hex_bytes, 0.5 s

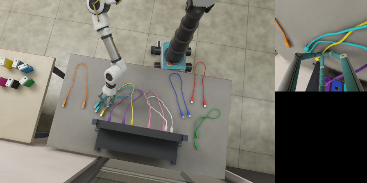R -216 1205 141, -26 81 -53, 89 0 -45, 1, tips 0 -3 196, 5 8 199, -4 7 198. Base. Camera 1218, 0 98 20, 100 0 0

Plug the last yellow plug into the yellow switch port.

800800800800800800F1280068087487682D83479883382B800800800
